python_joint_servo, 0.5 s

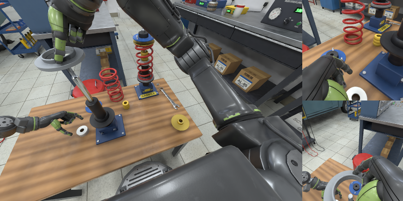R joints 95 10 -49 97 72 -89 80, 432 112 1082, -15 57 -81, 97 25 0, 50, tips 17 2 125, 15 90 126, 6 45 63, -10 43 55, -22 41 51. L joints 55 67 -71 88 124 -50 -21, 462 267 701, -29 -50 -81, -87 50 0, 52, tips 15 -1 125, 15 -93 125, 6 -44 74, -10 -40 66, -22 -39 60. Torso joints 242. Base. Camera 94 -24 1206, 60 -22 -77, -34 -94 0
right.servo_j([1.651, 0.173, -0.855, 1.688, 1.262, -1.550, 1.391])
right.gripper.move(0.050)
right.move_thumb(0.017, 0.002, 0.125)
right.move_index(0.015, 0.090, 0.126)
right.move_middle(0.006, 0.045, 0.063)
right.move_ring(-0.010, 0.043, 0.055)
right.move_little(-0.022, 0.041, 0.051)
left.servo_j([0.965, 1.171, -1.232, 1.534, 2.172, -0.867, -0.359])
left.gripper.move(0.052)
left.move_thumb(0.015, -0.001, 0.125)
left.move_index(0.015, -0.093, 0.125)
left.move_middle(0.006, -0.044, 0.074)
left.move_ring(-0.010, -0.040, 0.066)
left.move_little(-0.022, -0.039, 0.060)
torso.move(0.242)
base.move(0.000, 0.000, 0.000)

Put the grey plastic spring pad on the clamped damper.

right.servo_j([1.574, 0.201, -0.883, 1.768, 1.215, -1.517, 1.412])
right.gripper.move(0.035)
right.move_thumb(0.018, 0.021, 0.125)
right.move_index(0.016, 0.072, 0.126)
right.move_ring(-0.010, 0.044, 0.055)
right.move_little(-0.021, 0.041, 0.051)
left.move_middle(0.006, -0.044, 0.075)
left.move_little(-0.021, -0.039, 0.060)
